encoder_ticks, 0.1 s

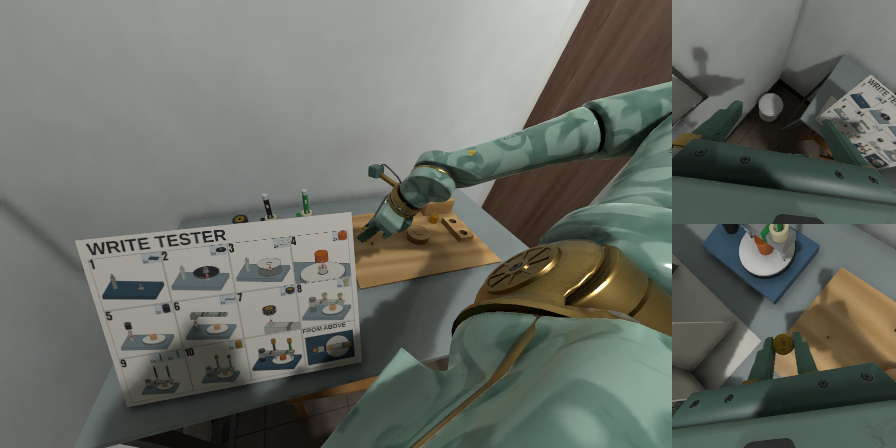R joints 30 114 -45 137 -109 36 11, 366 -381 131, 49 19 -85, 36 -93 0, 25. L joints 67 119 -17 130 -87 87 0, 320 391 409, 68 -9 -73, -8 -100 5, 110. Torso joints 355. Base. Head -43 41. Camera 122 -57 501, 56 -52 -65, -68 -73 0
2394,3341,1541,3609,808,2460,2176,25,2809,3403,1856,3529,1060,3033,2052,110,355,0,0,2048,1562,2510

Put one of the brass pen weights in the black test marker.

2321,3217,1756,3549,811,2643,2083,16,2808,3403,1857,3529,1061,3034,2052,110,355,0,0,2048,1562,2510
